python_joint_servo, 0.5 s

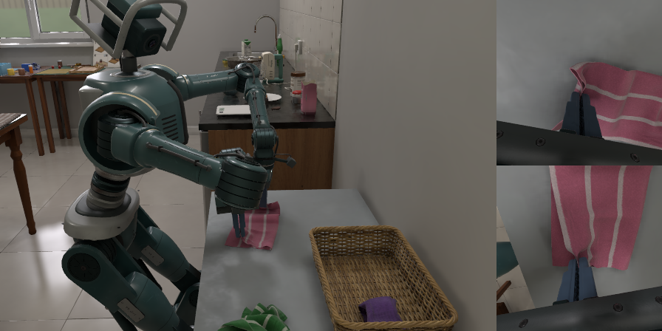R joints 81 35 -106 130 66 -79 3, 303 -93 799, 7 1 -100, 99 10 8, 3. L joints 96 29 -119 113 85 -64 74, 376 98 793, -1 0 -100, -17 -99 0, 3. Torso joints 341. Base. Camera 318 -1151 1395, 1 93 -36, 100 -1 -1
right.servo_j([1.413, 0.604, -1.845, 2.270, 1.154, -1.381, 0.061])
right.gripper.move(0.003)
left.servo_j([1.675, 0.503, -2.080, 1.972, 1.480, -1.111, 1.295])
left.gripper.move(0.003)
torso.move(0.341)
base.move(0.000, 0.000, 0.000)

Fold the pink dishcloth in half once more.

right.servo_j([1.356, 0.481, -1.940, 2.426, 0.785, -1.626, 0.521])
right.gripper.move(0.005)
left.gripper.move(0.000)
